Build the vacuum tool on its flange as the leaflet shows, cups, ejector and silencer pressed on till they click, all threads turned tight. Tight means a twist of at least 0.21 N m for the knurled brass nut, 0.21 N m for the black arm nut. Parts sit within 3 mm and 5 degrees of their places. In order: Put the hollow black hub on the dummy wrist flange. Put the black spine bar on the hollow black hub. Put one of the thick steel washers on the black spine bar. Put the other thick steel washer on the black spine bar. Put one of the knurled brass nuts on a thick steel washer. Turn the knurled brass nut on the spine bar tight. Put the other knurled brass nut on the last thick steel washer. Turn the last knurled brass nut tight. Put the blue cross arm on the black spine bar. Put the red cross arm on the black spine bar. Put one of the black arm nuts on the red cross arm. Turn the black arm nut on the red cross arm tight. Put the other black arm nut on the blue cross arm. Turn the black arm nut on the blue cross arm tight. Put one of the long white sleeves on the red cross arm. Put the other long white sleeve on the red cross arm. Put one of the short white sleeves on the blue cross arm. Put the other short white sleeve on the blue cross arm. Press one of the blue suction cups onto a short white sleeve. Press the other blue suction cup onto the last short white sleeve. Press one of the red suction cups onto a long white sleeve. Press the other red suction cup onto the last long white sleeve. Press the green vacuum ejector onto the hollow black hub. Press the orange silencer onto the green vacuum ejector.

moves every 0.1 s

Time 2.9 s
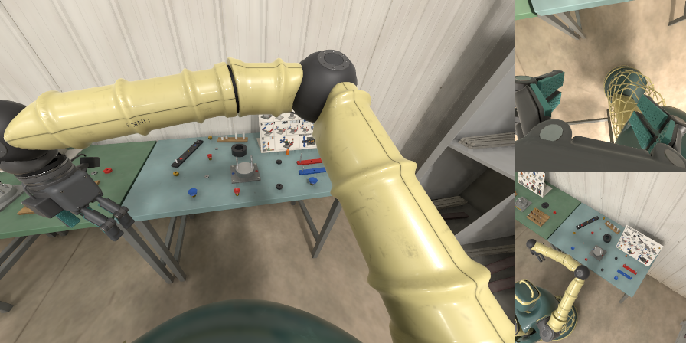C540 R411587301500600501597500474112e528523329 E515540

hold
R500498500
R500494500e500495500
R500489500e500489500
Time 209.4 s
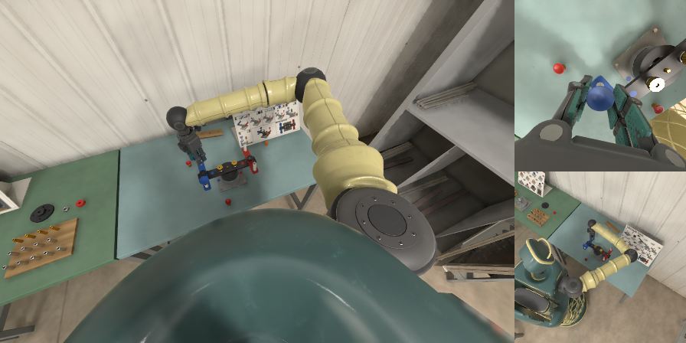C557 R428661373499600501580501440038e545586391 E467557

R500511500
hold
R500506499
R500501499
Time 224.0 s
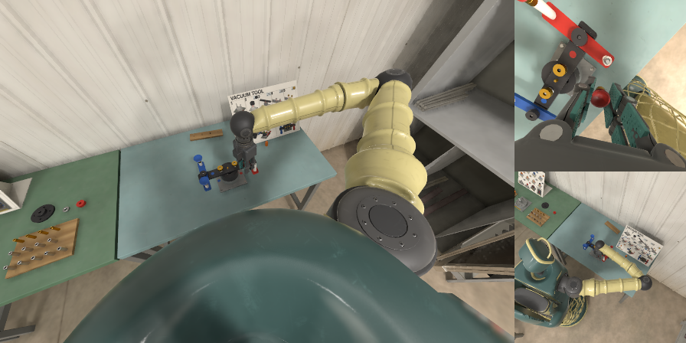C557 R487653354499600501569501427026e605579375 E467557

R525483527
R519495522e523499486
R511504513
R505508505
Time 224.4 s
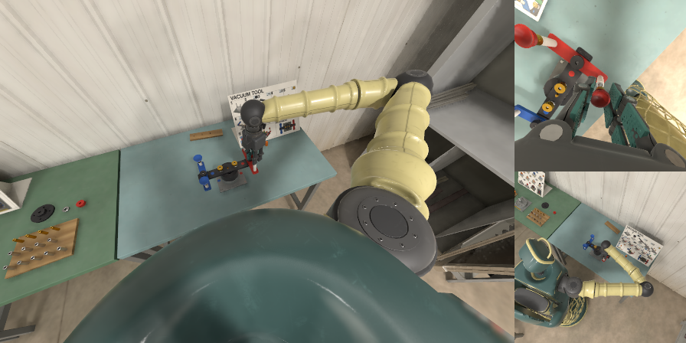C557 R496649363499600500568501427026e615577369 E467557

R500505501
hold
hold
R500500500
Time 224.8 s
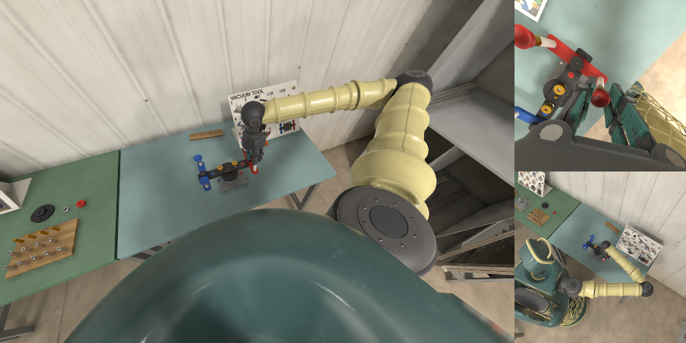C557 R496650364499600501568501427026e615577369 E467557

hold
hold
R499502499
R499505499
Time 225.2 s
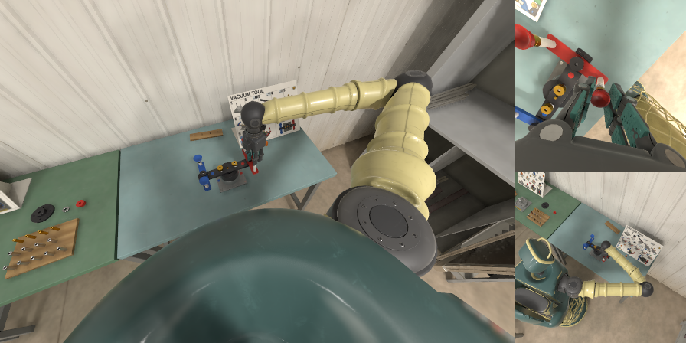C557 R496651364499600501568501427026e615578369 E467557

R499506499
R500505500
R500505500
R500505499
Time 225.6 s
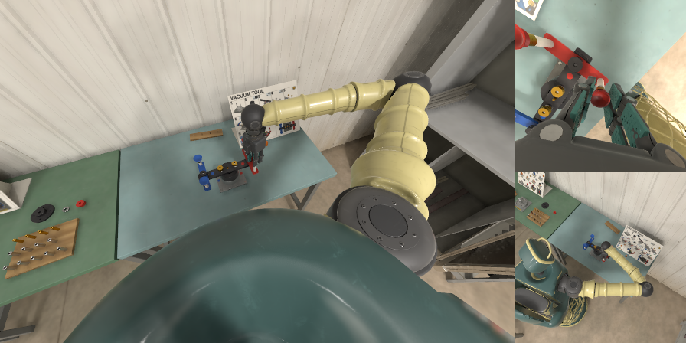C557 R496654364499600501568501427026e615578369 E467557

hold
R499501499
hold
hold
R500503500
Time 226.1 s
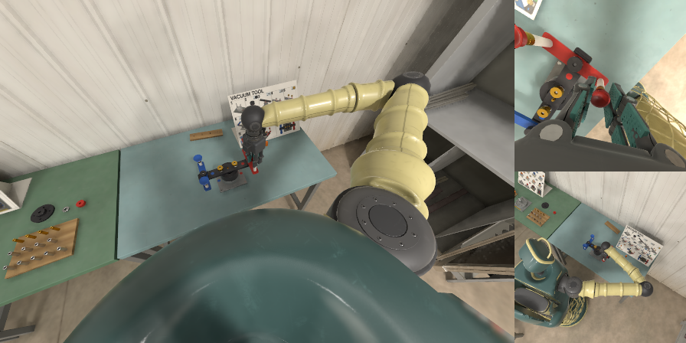C557 R496654364499600501568501427026e615579369 E467557

R500507500
R499509499
R499510500
R499511500
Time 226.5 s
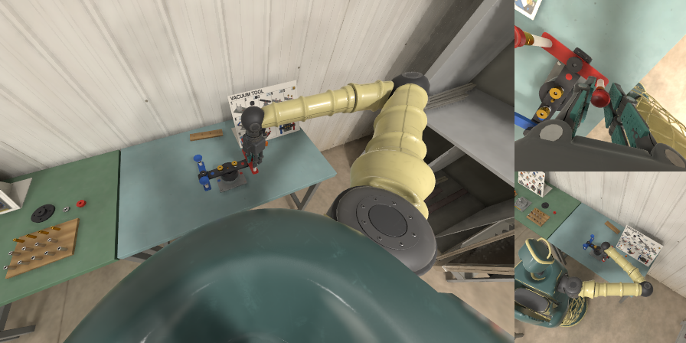C557 R496655364499600501568501427026e614579370 E467557

R500510500
R500506500
R500502500
R500499500
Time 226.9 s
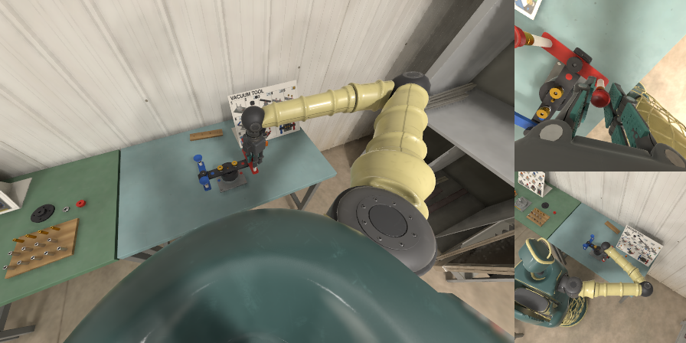C557 R496655364499600501568501427026e615579370 E467557

R499497500
hold
hold
R499497500500500500517
hold
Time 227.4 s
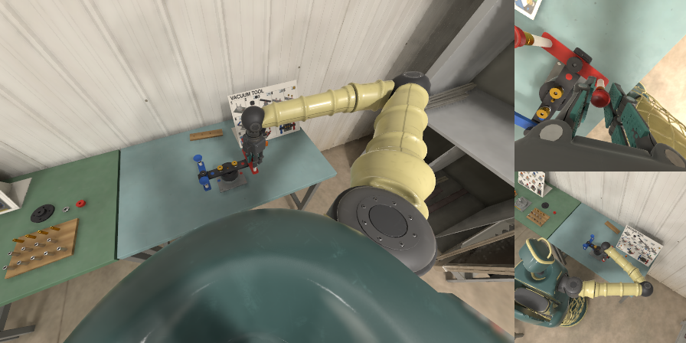C557 R496655364499600501568501427028e615578369 E467557

hold
R500500499
R500497499
R500492499
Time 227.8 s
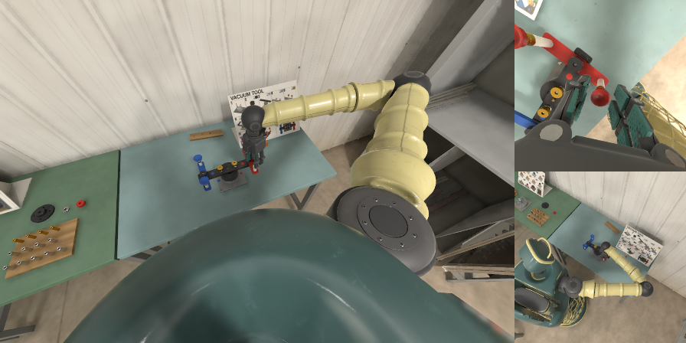C557 R496654364499600501568501427043e615578369 E467557

R499486499
R499480500
R499479500
R500485500
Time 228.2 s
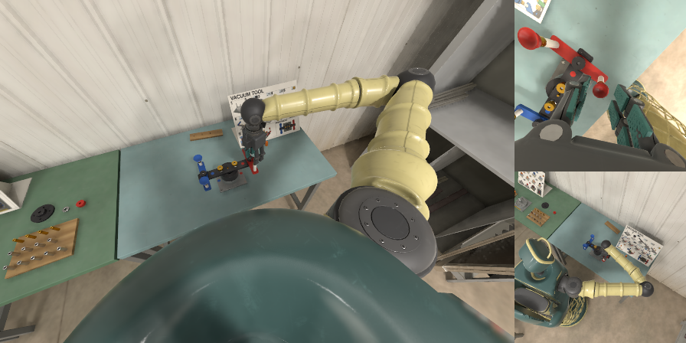C557 R496646364499600501568501427043e616575369 E467557

R500492500
R500497499
hold
hold
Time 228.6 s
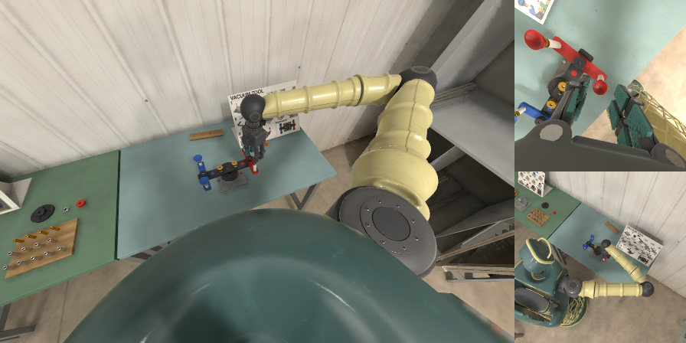C557 R496644364499600501568501427043e616575369 E467557

B501500500
B509500500
B523500500
B534500502
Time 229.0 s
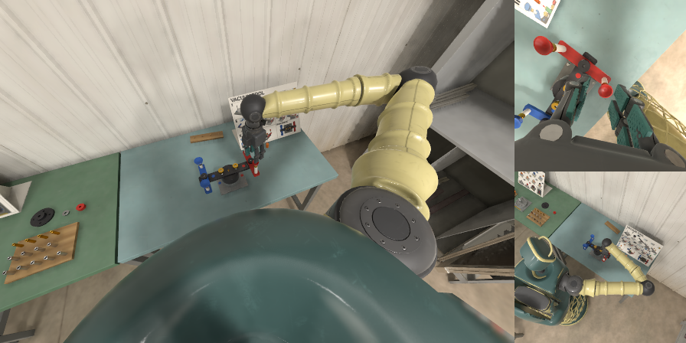C557 R496644364499600501568502427043e616575369 E467557

B535500503
B526500503
hold
hold
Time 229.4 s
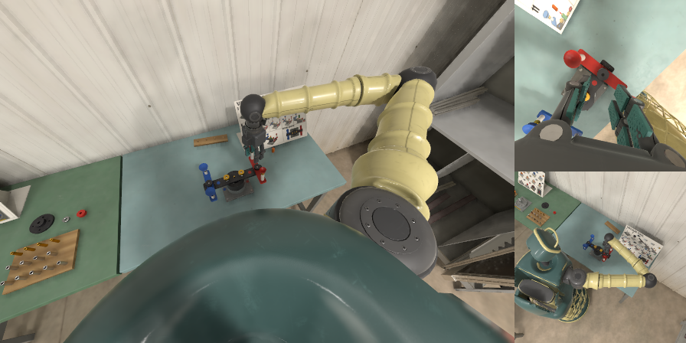C557 R496645363499600500568501427043e616574368 E467557

hold
hold
hold
hold
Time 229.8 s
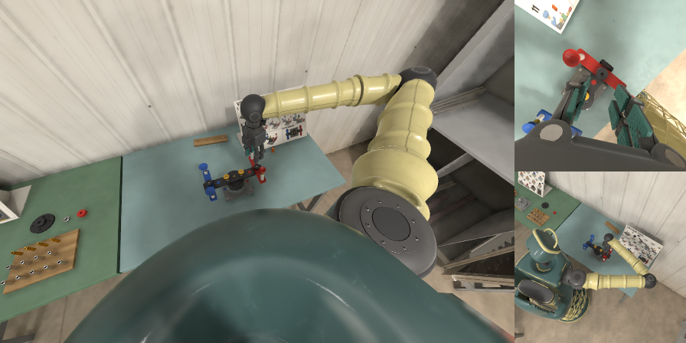C557 R496645363499600501568501427043e616575368 E467557

hold
hold
hold
hold
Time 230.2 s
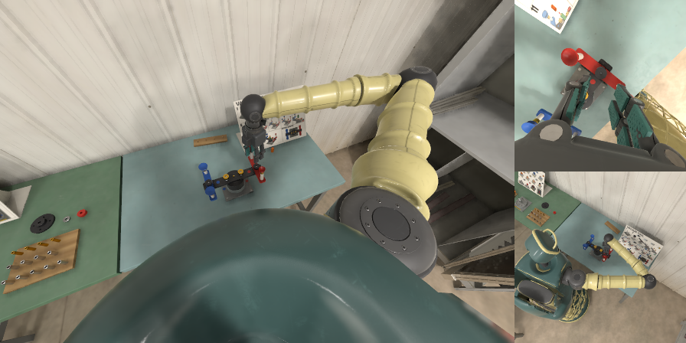C557 R496644364499600501568501427043e616575369 E467557

hold
Re500493501
hold
hold
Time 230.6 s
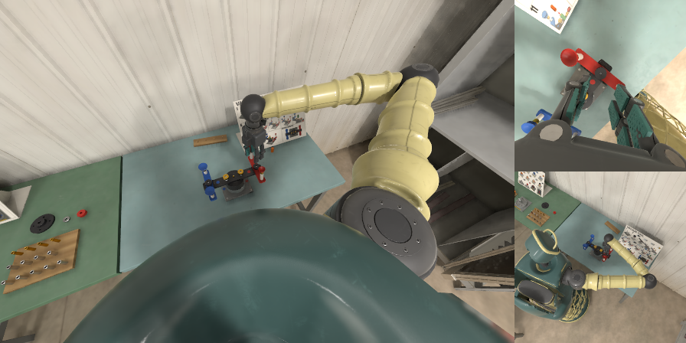C557 R496644364499600501568501427043e616573369 E467557

hold
Re496472502
Re493463503
Re494466502
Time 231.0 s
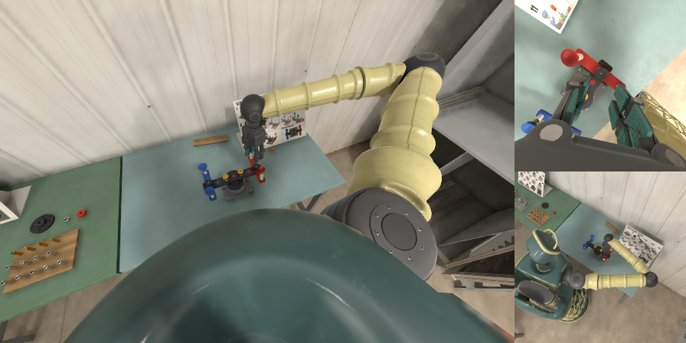C557 R496645364499600501569501427043e614567370 E467557

Re495474501
Re495480501
Re494480501
Re494480501
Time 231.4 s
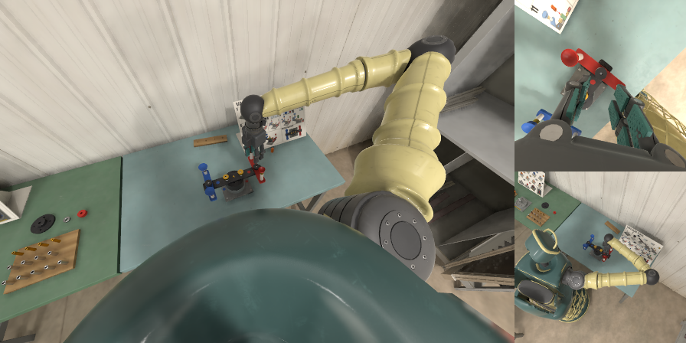C557 R496645364499600501568501427043e612557370 E467557

Re494480500
Re493478500
Re493478500
R500499500e491478500
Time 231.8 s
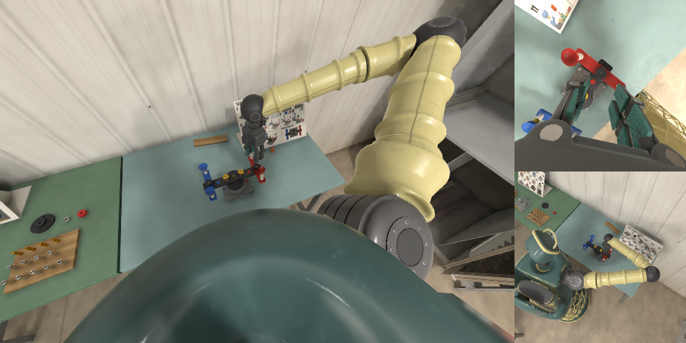C557 R496645364499600501568501427043e610548370 E467557

Re491476499
Re489474499
Re488473499
Re487471498
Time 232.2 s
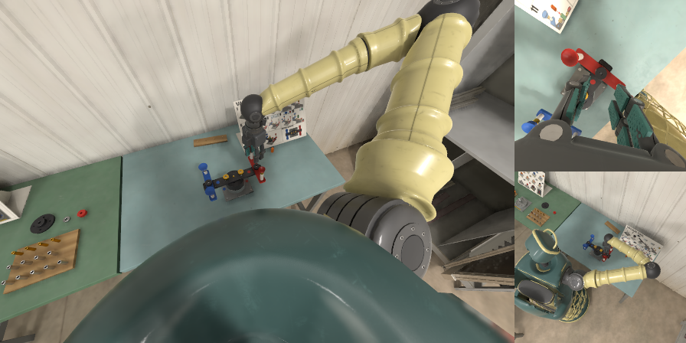C557 R496645364499600501568501427043e605537370 E467557

Re486472498
Re485472497
Re482470497
Re481469496
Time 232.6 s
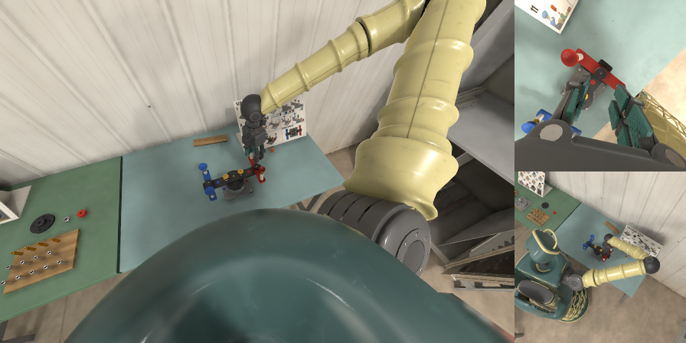C557 R496645363499600501568501427043e599524369 E467557

Re479468495
Re478469494
R500499500e477469494
Re475469493
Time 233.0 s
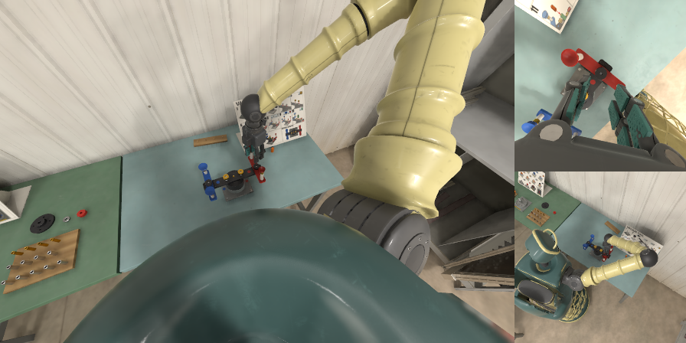C557 R496644364499600501568501427043e589511366 E467557

Re473469492
Re471470491
Re471471490
Re469473490
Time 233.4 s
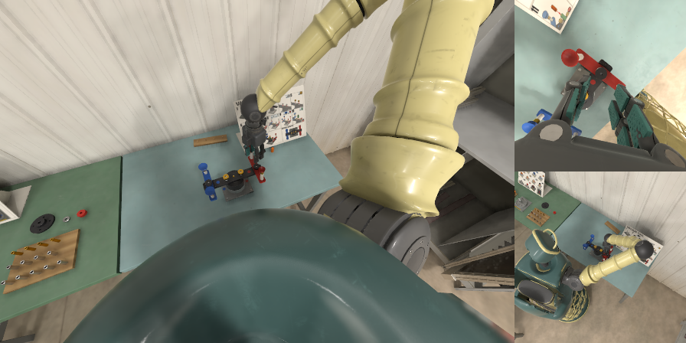C557 R496644364499600501568501427043e577498363 E467557

Re469474490
Re468475489
Re467477488
Re468479488
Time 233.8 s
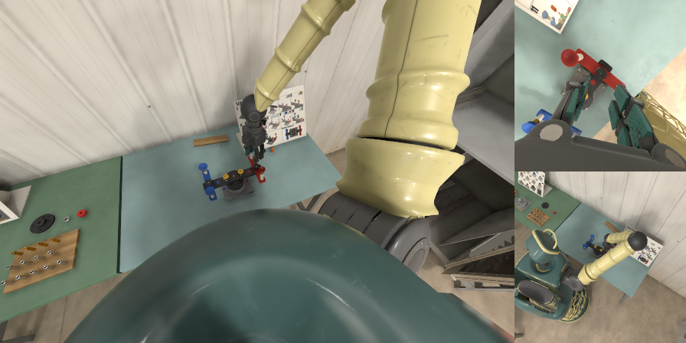C557 R496644364499600501568501427043e563488358 E467557

Re468481488
Re469483488
Re470485488
hold
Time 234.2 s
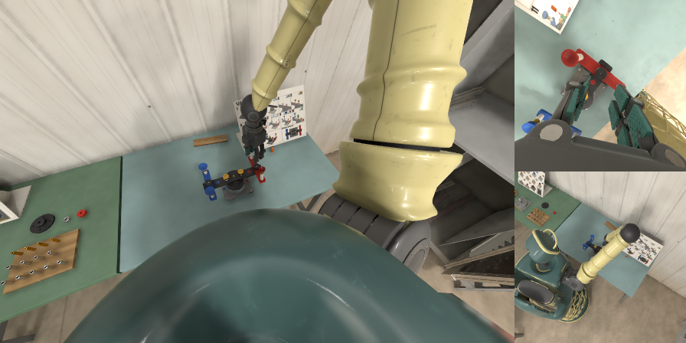C557 R496644364499600501568501427043e550480353 E467557

Re491496497
hold
hold
hold
